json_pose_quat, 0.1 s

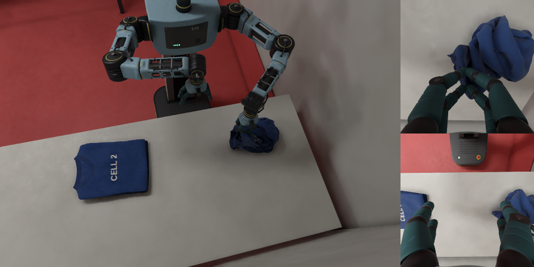R 411 -21 314, 0 0 -100, 0 100 0, 112, tips 19 -66 131, 19 66 131, -19 66 131, -19 -66 131. L 553 193 183, 11 0 -99, 0 100 -1, 0, tips 19 3 131, 19 -6 132, -19 -9 133, -19 6 133. Base. Camera 989 -185 1362, -36 13 -93, 22 97 5
{"right": {"position": [0.411, -0.021, 0.314], "rotation": [0.001, 0.000, -1.000, 0.000], "gripper": 0.112, "thumb": [0.019, -0.066, 0.131], "index": [0.019, 0.066, 0.131], "middle": [-0.019, 0.066, 0.131], "ring": [-0.019, -0.066, 0.131]}, "left": {"position": [0.553, 0.193, 0.183], "rotation": [0.055, -0.003, 0.998, -0.003], "gripper": 0.000, "thumb": [0.019, 0.003, 0.131], "index": [0.019, -0.006, 0.132], "middle": [-0.019, -0.009, 0.133], "ring": [-0.019, 0.006, 0.133]}, "base": [0.000, 0.000, 0.000]}

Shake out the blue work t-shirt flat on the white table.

{"left": {"position": [0.551, 0.197, 0.199], "rotation": [0.068, -0.002, 0.998, -0.001], "thumb": [0.019, -0.023, 0.114], "index": [0.019, 0.031, 0.104], "middle": [-0.019, 0.032, 0.103], "ring": [-0.019, -0.034, 0.103]}}
